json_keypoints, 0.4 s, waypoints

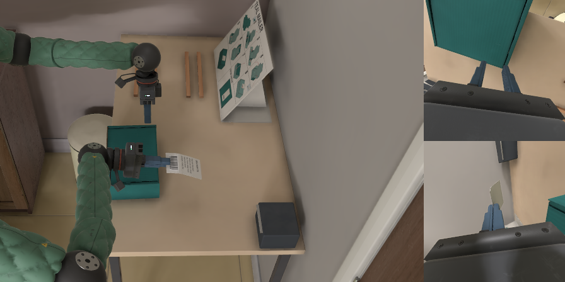R 772 52 953, 99 -5 -13, -13 1 -99, 0. L 731 274 926, -1 -25 -97, 2 97 -25, 36. Camera 679 -881 2097, 16 65 -74, 99 -14 8
{"right": {"points": [653.4, 57.7, 968.7, 773.5, 51.8, 963.3, 770.9, 52.0, 943.4]}, "left": {"points": [732.2, 304.2, 1042.5, 731.5, 300.6, 919.3, 730.2, 246.7, 933.6]}}

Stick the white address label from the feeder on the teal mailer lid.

{"right": {"points": [555.4, 126.1, 952.9, 675.7, 121.5, 951.7, 673.8, 121.5, 931.7]}, "left": {"points": [732.1, 304.2, 1042.1, 731.4, 300.7, 919.0, 730.1, 246.8, 933.2]}}
